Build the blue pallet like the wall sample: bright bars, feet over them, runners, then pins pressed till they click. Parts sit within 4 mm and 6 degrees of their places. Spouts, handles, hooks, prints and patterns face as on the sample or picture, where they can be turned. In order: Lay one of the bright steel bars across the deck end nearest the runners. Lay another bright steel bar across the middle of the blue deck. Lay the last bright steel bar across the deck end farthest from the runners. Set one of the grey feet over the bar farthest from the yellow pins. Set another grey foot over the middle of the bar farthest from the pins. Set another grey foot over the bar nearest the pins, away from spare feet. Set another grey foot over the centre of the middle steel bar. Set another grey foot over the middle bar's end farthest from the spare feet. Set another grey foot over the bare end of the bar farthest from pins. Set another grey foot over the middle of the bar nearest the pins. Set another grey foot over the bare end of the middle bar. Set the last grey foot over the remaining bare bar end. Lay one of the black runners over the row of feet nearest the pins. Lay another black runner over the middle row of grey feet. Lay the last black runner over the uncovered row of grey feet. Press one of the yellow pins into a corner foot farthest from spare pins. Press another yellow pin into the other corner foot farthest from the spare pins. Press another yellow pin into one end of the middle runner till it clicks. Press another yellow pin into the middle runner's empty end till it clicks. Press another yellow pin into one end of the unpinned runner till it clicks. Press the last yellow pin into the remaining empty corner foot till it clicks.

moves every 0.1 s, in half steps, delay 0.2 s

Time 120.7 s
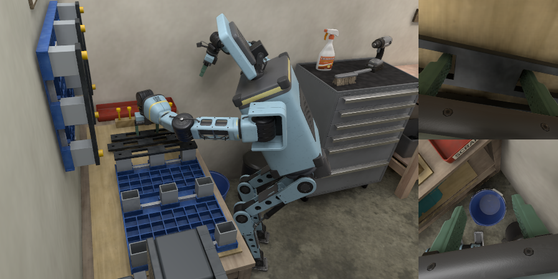C534 R498693701463593504511500599061e578668740 L431742609499600499595501531090e482691552

L500500500500500500460
L500500500500500500490
L499482496500500500490
L502448489500500500490
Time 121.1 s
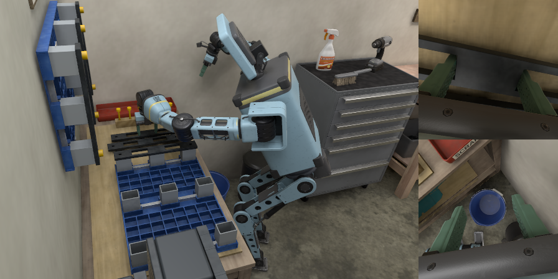C534 R498693701463593504511500599061e578668740 L431742609499600499595501531075e482691552

L508424473
L517420450
L521428431e490476417
L526440420e495462400
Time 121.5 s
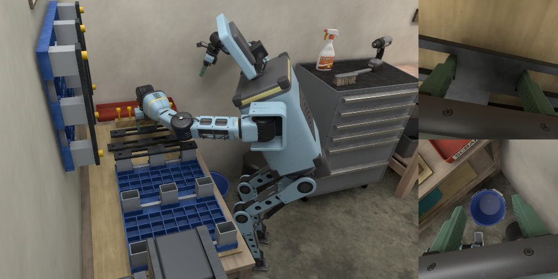C534 R498693701463593504511500599061e578668740 L431734607499600499595501531075e481688547

L529454413e500456396
L530464408e509462395
L532472404e518476397
L532478404e524484402
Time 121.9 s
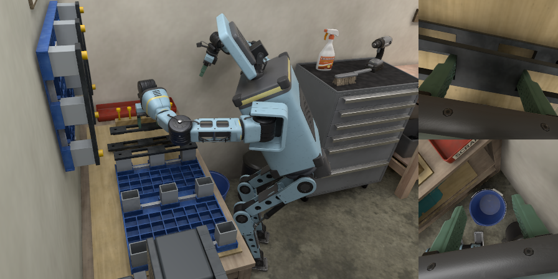C534 R498693701463593504511500599061e578668740 L437719590499600500595501531075e480680527

L533484401e531478402
L533486401e536480406
L533488401e543490409
L533492401
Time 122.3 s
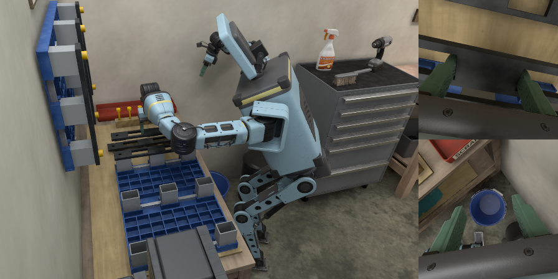C534 R498693701463593504511500599061e579667740 L443714571499600500595501531075e485675505

L531492402
L531498402
L531500402
L531502400
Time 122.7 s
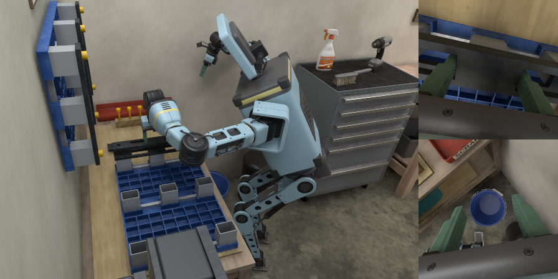C534 R498693701463593504511500599061e578668740 L451712547499600500595501531075e495675486

L531502400
L531504402
L532506404
L532508404
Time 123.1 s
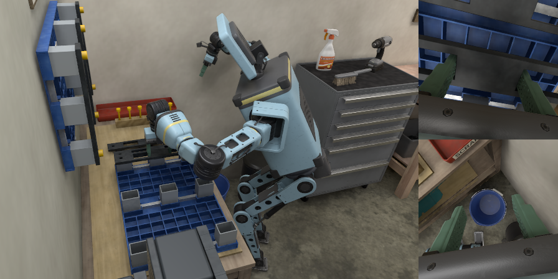C534 R498693701463593504511500599061e578668740 L458712525499600500595501531075e510676470

L531510402
L530512408
L527512417
L521512431
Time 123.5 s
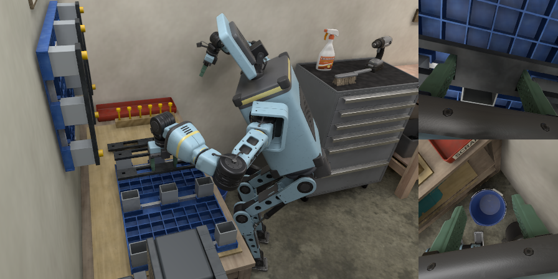C534 R498693701463593504511500599061e578668740 L465714503500600500595500531075e526676459

L515512454
L507506481
L501500497
hold
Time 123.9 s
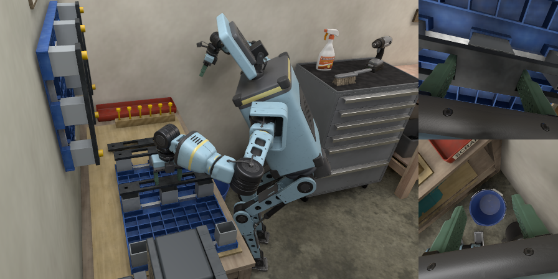C534 R498693701463593504511500599061e578668740 L470717489500600500595500531075e538675455

hold
hold
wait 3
L499502503
L502504503
